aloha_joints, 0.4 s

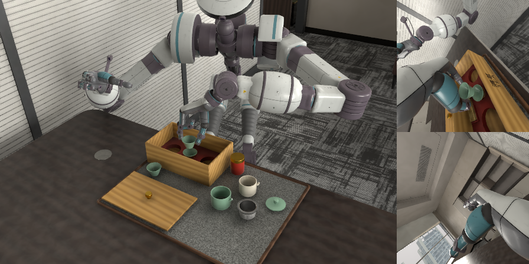R joints 47 49 9 128 45 -19 92, 706 -304 1149, 52 84 14, 75 -53 41, 119, tips 21 -14 152, 30 130 154, 6 130 155. L joints 118 41 -78 125 82 -55 -30, 611 -68 893, 43 -13 -89, 28 96 -1, 32, tips 22 -21 153, 22 -93 154, 9 -54 81. Torso joints 272. Camera 1836 263 1760, -81 -19 -55, -21 98 -4
[2.063, 0.709, -1.356, 2.185, 1.426, -0.957, -0.523, 0.27, 0.022, -0.021, 0.153, 0.022, -0.093, 0.154, 0.009, -0.054, 0.081, 0.827, 0.863, 0.159, 2.232, 0.785, -0.335, 1.614, 1.00, 0.021, -0.014, 0.152, 0.030, 0.130, 0.154, 0.006, 0.130, 0.155, 0.272]

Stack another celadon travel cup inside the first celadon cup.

[2.005, 0.715, -1.402, 2.187, 1.346, -0.911, -0.529, 0.14, 0.022, -0.027, 0.152, 0.023, -0.087, 0.154, 0.009, -0.054, 0.082, 0.825, 0.863, 0.159, 2.232, 0.784, -0.332, 1.613, 1.00, 0.021, -0.014, 0.152, 0.030, 0.130, 0.154, 0.006, 0.130, 0.155, 0.273]
